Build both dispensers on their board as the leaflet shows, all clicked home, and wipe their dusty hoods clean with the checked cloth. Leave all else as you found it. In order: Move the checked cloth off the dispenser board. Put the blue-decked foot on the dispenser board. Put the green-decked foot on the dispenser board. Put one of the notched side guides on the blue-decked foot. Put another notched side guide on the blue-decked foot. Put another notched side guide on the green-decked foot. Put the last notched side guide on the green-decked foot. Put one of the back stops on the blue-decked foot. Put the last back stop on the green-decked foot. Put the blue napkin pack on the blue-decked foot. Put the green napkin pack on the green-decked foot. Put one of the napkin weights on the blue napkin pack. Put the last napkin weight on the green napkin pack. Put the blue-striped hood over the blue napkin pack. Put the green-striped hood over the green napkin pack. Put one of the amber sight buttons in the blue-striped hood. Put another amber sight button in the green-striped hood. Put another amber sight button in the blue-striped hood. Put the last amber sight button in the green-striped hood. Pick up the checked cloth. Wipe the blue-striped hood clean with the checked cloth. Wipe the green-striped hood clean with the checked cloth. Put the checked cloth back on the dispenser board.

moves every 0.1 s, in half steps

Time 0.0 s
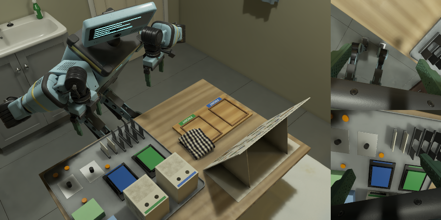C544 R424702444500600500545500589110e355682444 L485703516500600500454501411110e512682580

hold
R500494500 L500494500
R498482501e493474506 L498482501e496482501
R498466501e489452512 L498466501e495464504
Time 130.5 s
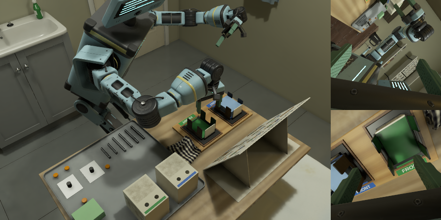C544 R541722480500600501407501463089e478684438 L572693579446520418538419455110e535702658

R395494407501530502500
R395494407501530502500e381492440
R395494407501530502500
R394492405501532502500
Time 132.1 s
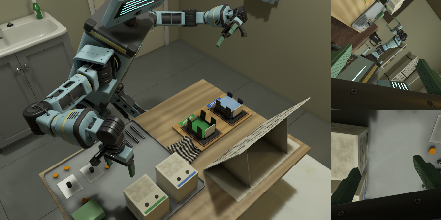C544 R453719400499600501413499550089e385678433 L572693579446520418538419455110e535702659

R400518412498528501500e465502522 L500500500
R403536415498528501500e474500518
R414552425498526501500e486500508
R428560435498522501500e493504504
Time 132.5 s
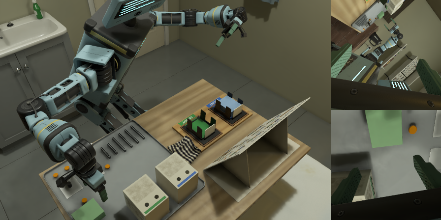C544 R433726382500600501425499567089e379678437 L572693579446520418538419455110e535702658

R449550452498514501500e501504498
R467536470498508501500
R487516485498504501500
hold
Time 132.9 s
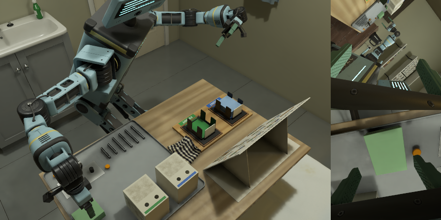C544 R424734375500600501431499572089e378679437 L572693579446520418538419455110e535702658

R502500499
R500500500500500500500
R500502500
R501514502
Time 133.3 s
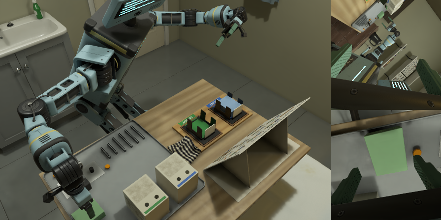C544 R424734375500600501431499572089e379679437 L572693579446520418538419455110e535702658

R501530504
R499546504
R497556505500502500500
R499556502e500512500
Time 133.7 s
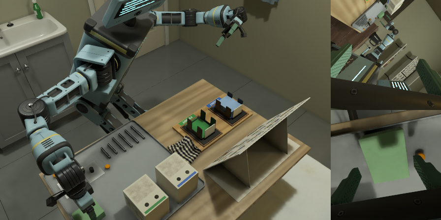C544 R424742376500600501431499572089e378679437 L572693579446520418538419455110e535702658

R500552500
R502540499
R500526500
R498512501
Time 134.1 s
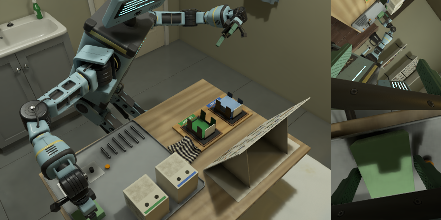C544 R424752376500600501432499573089e379681436 L572693579446520418538419455110e535702658

hold
hold
R500500500500500500480
hold
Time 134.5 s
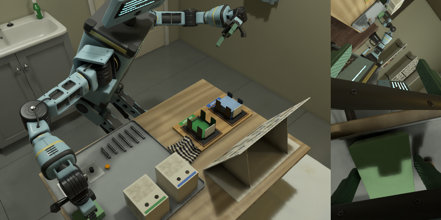C544 R424753376500600501432499573084e379681436 L572693579446520418538419455110e535702658

hold
hold
hold
R500500500500500500493
R500500500500500500504
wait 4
R502478501
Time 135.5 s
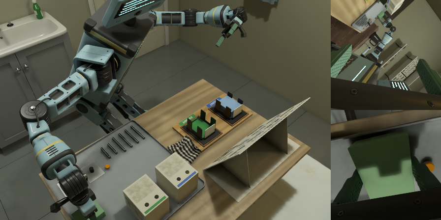C544 R424752376500600501432499573075e379681436 L572693579446520418538419455110e535702658

R504452505500498500500
R511422518500494500500e486494510
R524400535500488500500e483492513
R539392556502482499500e485488513
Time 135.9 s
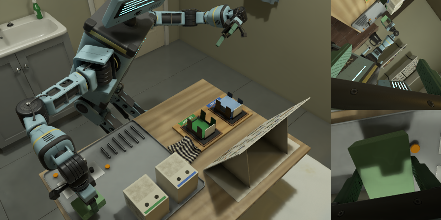C544 R428734381500600500427500569075e376680438 L572693579446520418538419455110e535702658

R552398575502474501500e493486506
R565422590502470501500e497494503
R572448600502466499500e505496496
R581474608502462499500e512502490
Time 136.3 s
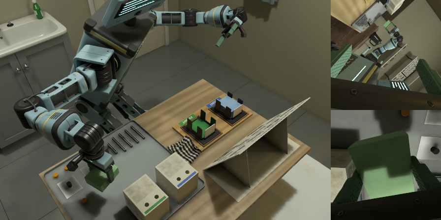C544 R441719401499600500413499550075e376678439 L572693579446520418538419455110e535702658

R588492612502460499500e526504480
R594502613502460499500e536504473
R596506610502460499500e554506464
R600506609502458499500e577506455
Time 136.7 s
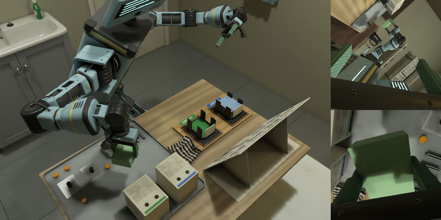C544 R458720421499600500404499527075e383679434 L572694579446520418538419455110e535702658

R605502605502458499500e596506450
R607506600502458499500
R610504596502458499500
R613504591502458499500
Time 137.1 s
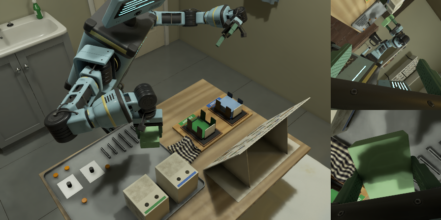C544 R483720445499600500400499492075e407680423 L572693579446520418538419455110e535702658

R616504586502460499500
R619504581499460498500e650510495
R620504578499460498500e651506511
R621502576499460498500e649504526
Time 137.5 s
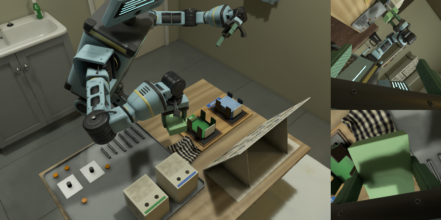C544 R508721462499600501407499463075e440683422 L572693579446520418538419455110e535701658

R622504571500460500500
R618506564499462498500
R608510557499468498500
R580518542499476498500
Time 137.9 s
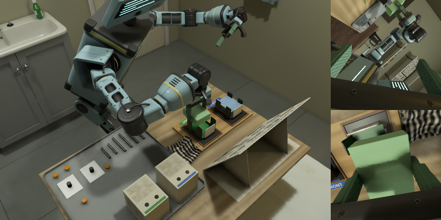C544 R532723476498600500420499440075e468684432 L572693579446520418538419455110e535702658

R550520523499484498500
R523512508
hold
hold
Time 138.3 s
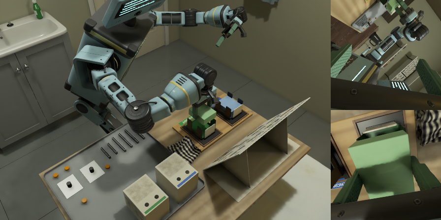C544 R536725478499600500423499436075e474685436 L572693579446520418538419455110e535702658

hold
R498512501
R497522503
R496532501
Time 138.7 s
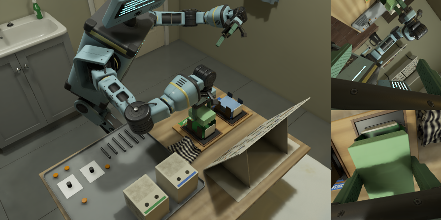C544 R536728479499600500423500436075e474686436 L572693579446520418538419455110e535702658

R498536501
R500540500
R500544500
R499544498
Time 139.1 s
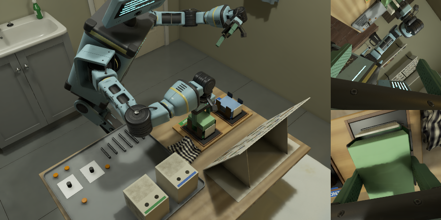C544 R536737479499600500423499436075e473690435 L572693579446520418538419455110e535702658

R501542498
R501534498
R502526499
R502516499e498500499
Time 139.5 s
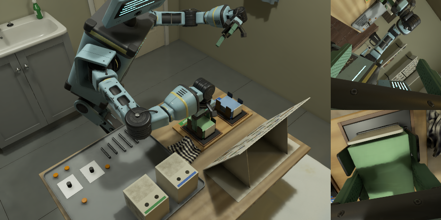C544 R536744478499600500423499436075e472693435 L572693579446520418538419455110e535702658

R500512500
R500506500
hold
hold
R500504500500500500514
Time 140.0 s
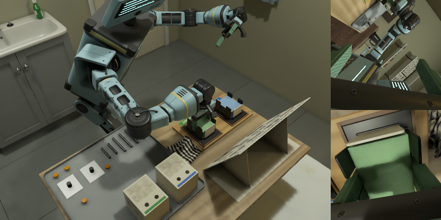C544 R536745478499600500423500436075e472693435 L572693579446520418538419455110e535702658

R500504500500500500511
hold
hold
hold
hold
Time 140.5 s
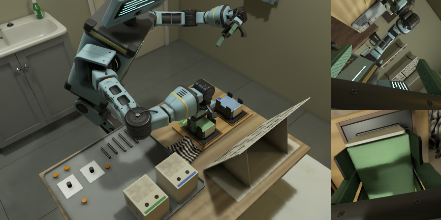C544 R536745478499600500423500436086e472693435 L572693579446520418538419455110e535702658

R500480500
R500460500
R500438500
R498428501
